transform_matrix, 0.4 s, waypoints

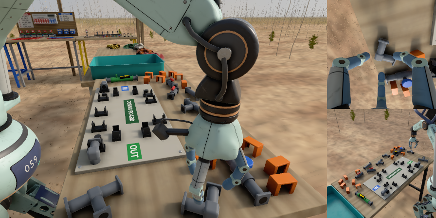R 529 -250 908, -1 3 -100, 61 79 1, 61, tips 0 -39 146, 34 19 147, -33 19 147. Base. Camera 419 -512 1197, 9 90 -43, 99 -10 -1
matrix: -0.790 0.612 -0.013 0.529 0.612 0.790 0.026 -0.250 0.026 0.013 -1.000 0.908; gripper: 0.061; thumb: 0.000 -0.039 0.146; index: 0.034 0.019 0.147; middle: -0.033 0.019 0.147
base: 0.000 0.000 0.000

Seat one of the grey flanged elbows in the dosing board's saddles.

matrix: -0.789 0.615 -0.008 0.534 0.615 0.789 0.023 -0.252 0.020 0.013 -1.000 0.894; gripper: 0.062; middle: -0.034 0.019 0.147
